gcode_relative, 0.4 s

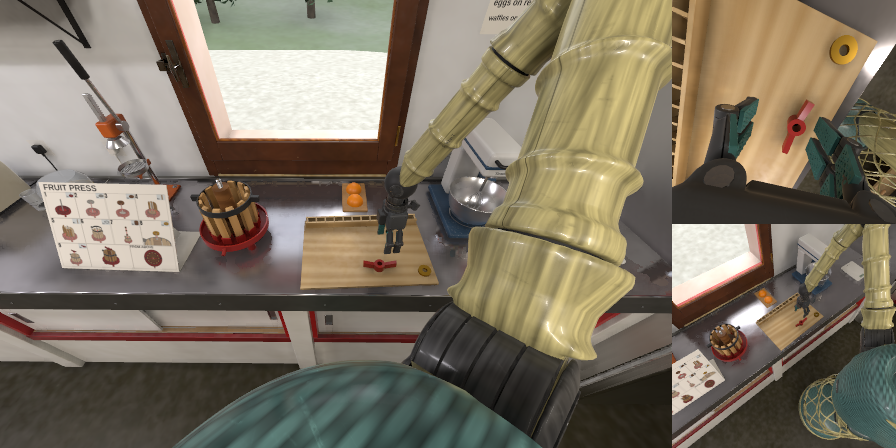R 431 -548 117, 0 0 -100, -84 54 -1, 74. Base. Head -40 45. Camera 111 -55 753, 54 -45 -71, -64 -77 0

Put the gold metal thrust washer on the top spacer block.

G91 G1 X-87.8 Y-45.7 Z-26.0
